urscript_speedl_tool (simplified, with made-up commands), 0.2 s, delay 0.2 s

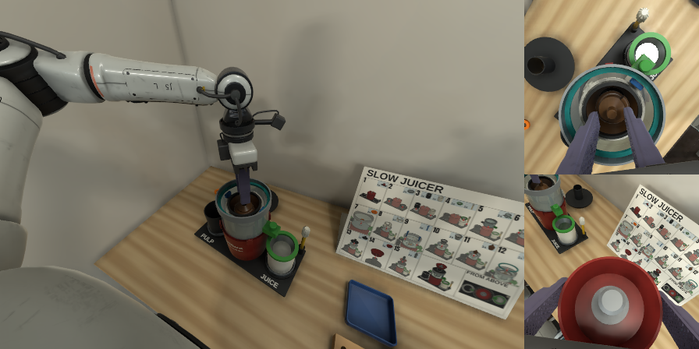R 347 175 -9, -12 82 56, 98 0 22, 123. L -50 337 340, 0 100 0, 29 0 -96, 36. Base. Camera 584, 0 62 78, 100 0 0

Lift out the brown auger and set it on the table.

right: speedl(in_tool([0.000, 0.000, 0.000, 0.00, 0.00, 0.00]), a=5)
right: rq_move(30)
left: speedl(in_tool([0.000, 0.000, 0.036, 0.00, 0.00, 0.00]), a=5)
left: rq_move(183)
set_base([0.000, 0.000, 0.00])
